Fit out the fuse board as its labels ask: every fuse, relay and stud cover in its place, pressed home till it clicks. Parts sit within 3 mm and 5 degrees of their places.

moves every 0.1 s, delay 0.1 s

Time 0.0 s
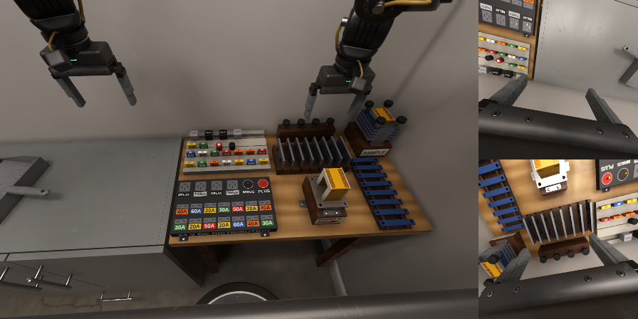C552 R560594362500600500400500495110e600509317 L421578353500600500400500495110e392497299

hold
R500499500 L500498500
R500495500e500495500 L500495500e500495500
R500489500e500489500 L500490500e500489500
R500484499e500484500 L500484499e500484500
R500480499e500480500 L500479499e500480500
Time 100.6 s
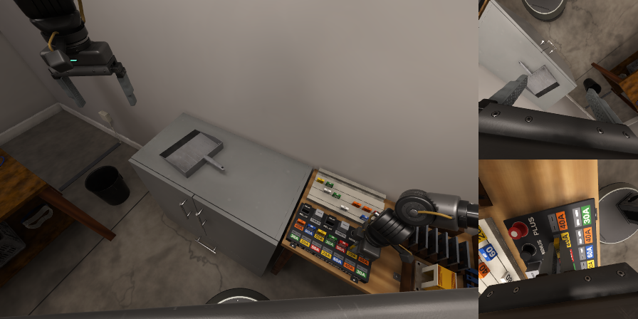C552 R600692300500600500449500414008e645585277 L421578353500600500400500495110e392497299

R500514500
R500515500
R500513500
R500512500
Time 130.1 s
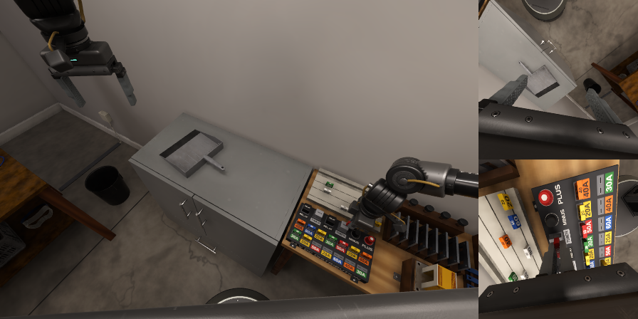C552 R596682317500600500449500414008e640580290 L421578353500600500400500495110e392497299

R447503477
R454508480
R463514484
R478517491
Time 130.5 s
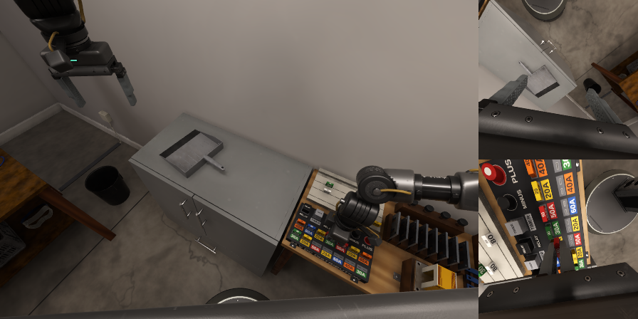C552 R575683308500600500449500414008e630588297 L421578353500600500400500495110e392497299

R489517495
R498511498
hold
hold
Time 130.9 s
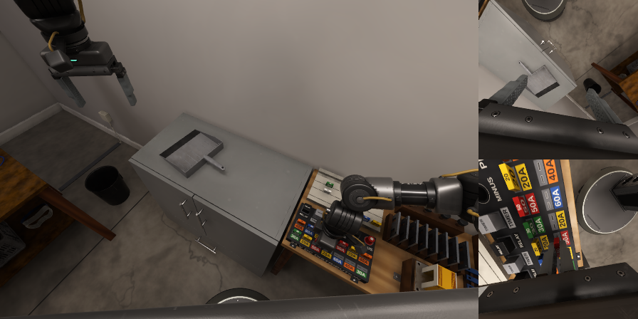C552 R569690306500600500449500414008e625594299 L421578353500600500400500495110e392497299

hold
hold
R500502501
R500505501
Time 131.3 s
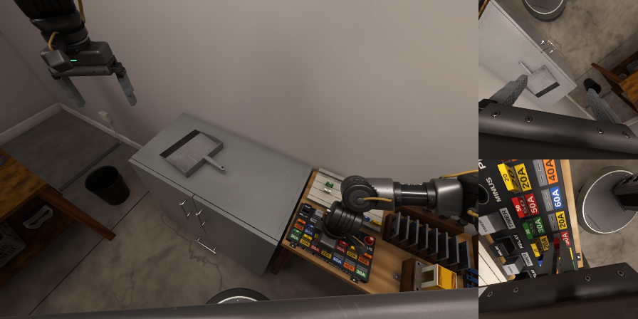C552 R569690306500600500449500414008e625594299 L421578353500600500400500495110e392497299

R500506500
R499507500
R499509500
R500513500e496505500
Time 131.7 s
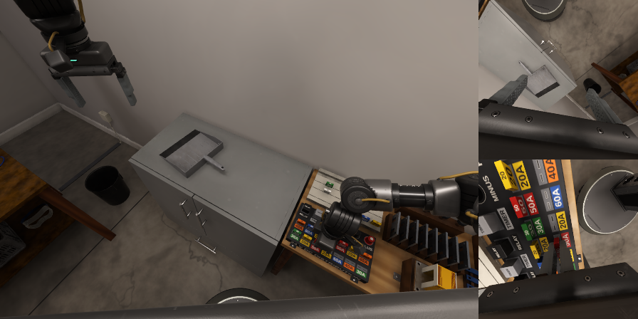C552 R569692306500600500449500414008e625595298 L421578353500600500400500495110e392497299

R500514500
R500516500
R500513500
R500511500
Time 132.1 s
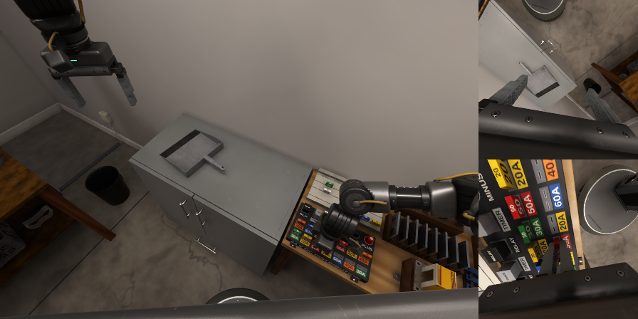C552 R570694307500600500449500414008e624596299 L421578354500600500400500495110e392497300

R500506500
R500500500
R500499500
R500498500
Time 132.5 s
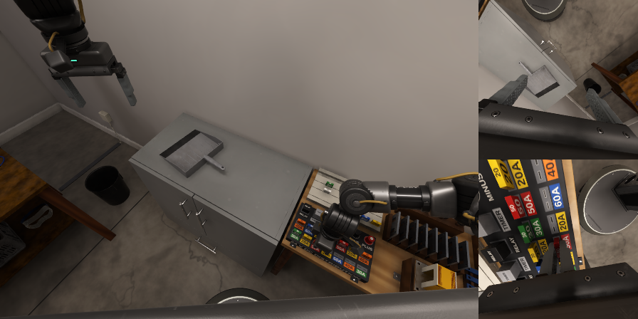C552 R569694306500600500449500414008e624596299 L421578353500600500400500495110e392497299

hold
hold
hold
R500498500500500500510
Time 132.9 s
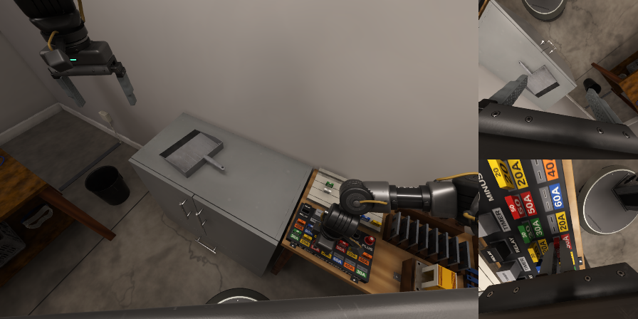C552 R569694306500600500449500414008e624596299 L421578353500600500400500495110e392497299

hold
hold
hold
R500496499
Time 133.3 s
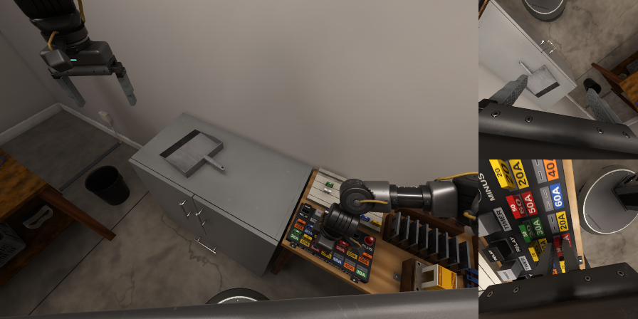C552 R569694306500600500449500414018e624596298 L421578353500600500400500495110e392497299

R500488500
R504480501
R510474503
R523477507500500499503
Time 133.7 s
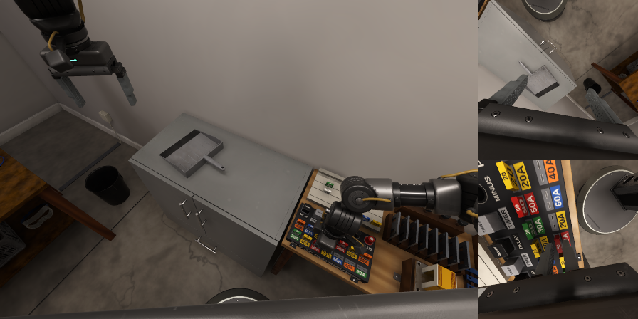C552 R570689306499600500449500414018e625593299 L421578353500600500400500495110e392497299

R537487512
R547496514
R551499515
R551500516e524479479
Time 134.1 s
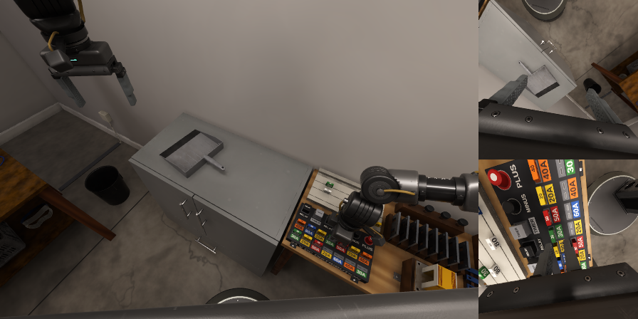C552 R583683310500600500449500414021e635586294 L421578353500600500400500495110e392497299

R550500516
R550500516
R550500516
R551500516
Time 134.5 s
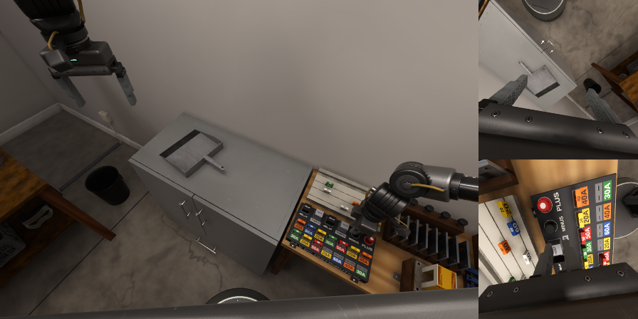C552 R603683316500600500449500414021e642578286 L421578353500600500400500495110e392497299

R550500516
R546503514
R538508512
R527512508
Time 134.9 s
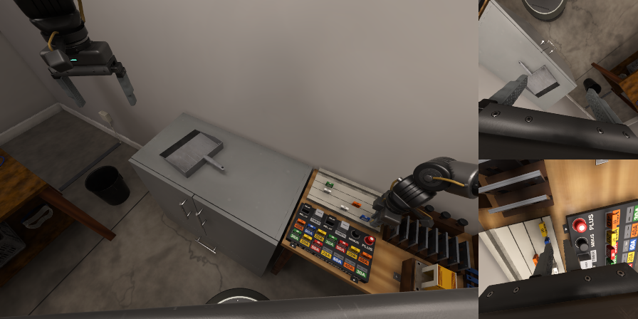C552 R623683323500600500449500414021e646575281 L421578353500600500400500495110e392497299

R513514504
R503512501500500500500
R499507500
hold
